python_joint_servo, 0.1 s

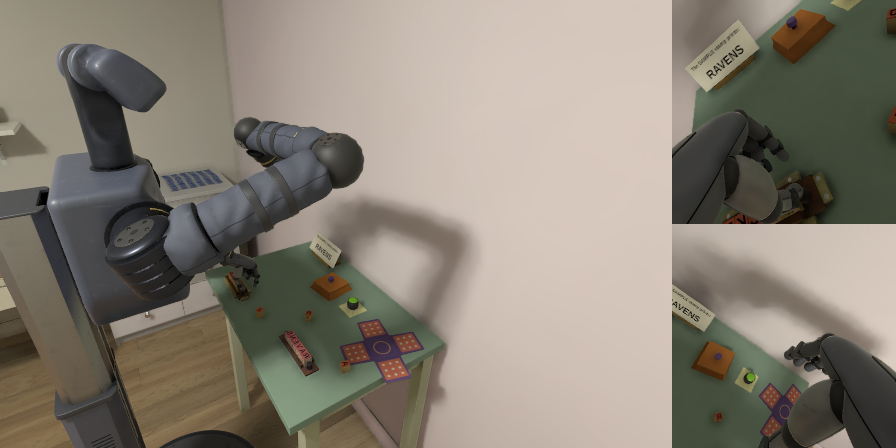R joints 111 11 -88 112 -105 95 -79, 434 54 417, 0 0 -100, 100 0 0, 96, tips 15 -12 123, 21 106 124, 4 106 125, -13 107 122, -28 104 102. L joints -27 34 -9 126 11 -57 30, 350 256 37, 0 -5 -100, -100 1 0, 15, tips 15 -26 123, 15 -69 126, 7 -43 74, -10 -40 66, -22 -39 59. Torso joints 799. Base. Camera 42 -777 795, 49 75 -44, 84 -54 2
right.servo_j([1.941, 0.185, -1.541, 1.957, -1.830, 1.652, -1.384])
right.gripper.move(0.096)
right.move_thumb(0.015, -0.012, 0.123)
right.move_index(0.021, 0.106, 0.124)
right.move_middle(0.004, 0.106, 0.125)
right.move_ring(-0.013, 0.107, 0.122)
right.move_little(-0.028, 0.104, 0.102)
left.servo_j([-0.463, 0.597, -0.150, 2.191, 0.186, -0.986, 0.526])
left.gripper.move(0.015)
left.move_thumb(0.015, -0.026, 0.123)
left.move_index(0.015, -0.069, 0.126)
left.move_middle(0.007, -0.043, 0.074)
left.move_ring(-0.010, -0.040, 0.066)
left.move_little(-0.022, -0.039, 0.059)
torso.move(0.799)
base.move(0.000, 0.000, 0.000)

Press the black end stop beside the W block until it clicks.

right.servo_j([1.944, 0.182, -1.539, 1.951, -1.827, 1.653, -1.389])
left.servo_j([-0.486, 0.592, -0.142, 2.196, 0.166, -0.970, 0.530])
left.gripper.move(0.038)
left.move_thumb(0.016, -0.006, 0.125)
left.move_index(0.015, -0.080, 0.125)
left.move_middle(0.007, -0.043, 0.073)
left.move_ring(-0.010, -0.041, 0.065)
left.move_little(-0.021, -0.039, 0.059)
torso.move(0.797)
